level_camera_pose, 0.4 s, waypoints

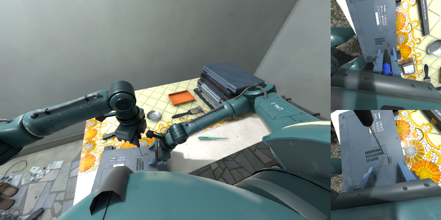R -69 534 227, -57 82 -5, -10 -1 99, 66. L -109 382 224, 0 100 0, 23 0 97, 17. Base. Head -20 45. Camera 573, 0 71 71, 100 0 0
R483634307443582495490499599066 L473596306500600500523500597017 B500500500 E500500

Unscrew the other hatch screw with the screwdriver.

R483634307443582496490499600066 L473595306500600500569500572000
